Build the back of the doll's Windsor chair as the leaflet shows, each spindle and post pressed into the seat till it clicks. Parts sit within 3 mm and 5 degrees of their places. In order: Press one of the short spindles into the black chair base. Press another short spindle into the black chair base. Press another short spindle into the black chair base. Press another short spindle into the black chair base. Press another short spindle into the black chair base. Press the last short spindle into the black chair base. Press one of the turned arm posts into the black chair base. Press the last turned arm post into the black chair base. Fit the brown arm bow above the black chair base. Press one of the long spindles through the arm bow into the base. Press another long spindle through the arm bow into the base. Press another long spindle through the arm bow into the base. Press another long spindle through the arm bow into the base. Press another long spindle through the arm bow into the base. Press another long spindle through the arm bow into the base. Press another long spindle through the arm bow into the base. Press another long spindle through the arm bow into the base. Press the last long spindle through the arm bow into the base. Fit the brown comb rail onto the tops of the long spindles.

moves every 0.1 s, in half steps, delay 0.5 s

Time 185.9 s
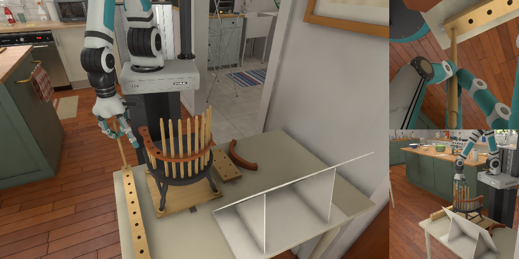C535 R431603398500600499416500446003t500491646i599468641m505507646r493509646l400468640e443464465

R542424448502494499500i499500500
R554442436502496499500i498501501
R564452435500496500500i497501502
R573456442500494500500i496501502
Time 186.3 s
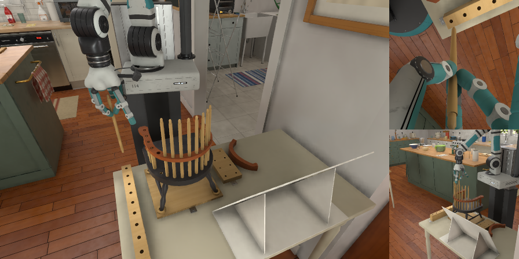C535 R434580395500600499418499443003t500491646i596468642m505507646r493509646l400468640e446463481

R578456454500494500500
R581458465498496499500
R576466474498496499500
R566478479500496500500i498501500r514479482
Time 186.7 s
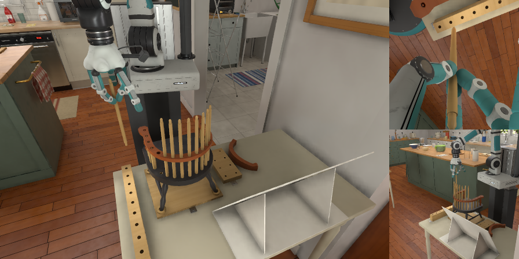C535 R446566382499600500420499440003t500491646i595469643m505507646r493509646l400468640e446463476

R548494485500496500500
R527510493t500524482i498501501m487482485r513481484
R511512499498498499500t500521485m489484487r512483486
Rt500518487m491487489r511485488
